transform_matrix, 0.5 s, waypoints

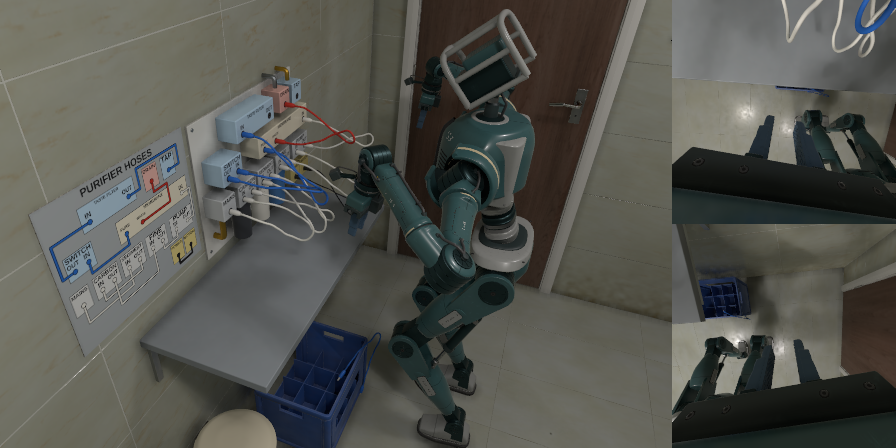R 298 -343 1051, 17 2 -99, 15 -99 1, 28. L 270 384 1047, 20 -3 -98, -15 -99 0, 28. Base. Camera -89 1378 1763, 32 -77 -56, -92 -39 1
right matrix: 0.975 0.149 0.166 0.298 0.148 -0.989 0.017 -0.343 0.167 0.008 -0.986 1.051; gripper: 0.028
left matrix: 0.968 -0.145 0.203 0.270 -0.142 -0.989 -0.032 0.384 0.205 0.002 -0.979 1.047; gripper: 0.028
base: 0.000 0.000 0.000

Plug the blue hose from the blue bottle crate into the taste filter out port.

right matrix: 0.975 0.149 0.166 0.299 0.148 -0.989 0.017 -0.343 0.167 0.008 -0.986 1.051
left matrix: 0.968 -0.145 0.203 0.271 -0.141 -0.989 -0.032 0.384 0.205 0.002 -0.979 1.047
base: -0.020 0.023 0.000
